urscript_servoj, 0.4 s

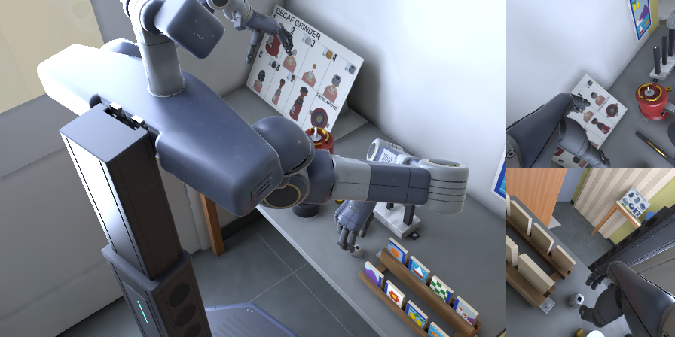R joints 46 78 -124 86 106 -83 -140, 318 -246 818, 0 0 -100, -100 5 0, 38, tips 15 20 124, 23 74 125, 7 74 125, -10 40 66, -22 39 60. L joints 49 68 -55 100 68 -88 3, 516 188 1094, 0 0 -100, -83 56 0, 96, tips 15 12 123, 21 -106 124, 4 -106 125, -13 -107 122, -28 -104 102. Torso joints 623. Base. Camera -432 -672 1981, 48 50 -72, 65 -75 -8
servoj([0.8051, 1.3568, -2.1595, 1.5003, 1.8425, -1.4436, -2.4467]) # right
rq_move(154) # right
set_thumb([0.015, 0.020, 0.124]) # right
set_index([0.023, 0.074, 0.125]) # right
set_middle([0.007, 0.074, 0.125]) # right
set_ring([-0.010, 0.040, 0.066]) # right
set_little([-0.022, 0.039, 0.060]) # right
servoj([0.8487, 1.1935, -0.9683, 1.7416, 1.1850, -1.5434, 0.0555]) # left
rq_move(0) # left
set_thumb([0.015, 0.012, 0.123]) # left
set_index([0.021, -0.106, 0.124]) # left
set_middle([0.004, -0.106, 0.125]) # left
set_ring([-0.013, -0.107, 0.122]) # left
set_little([-0.028, -0.104, 0.102]) # left
set_torso([0.623])
set_base([0.000, 0.000, 0.0000])

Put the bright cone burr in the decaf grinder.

servoj([0.7109, 1.3779, -2.1873, 1.5274, 1.7549, -1.4885, -2.5858]) # right
rq_move(153) # right
set_middle([0.007, 0.073, 0.125]) # right
set_little([-0.021, 0.039, 0.059]) # right
set_base([0.000, 0.000, 0.0003])
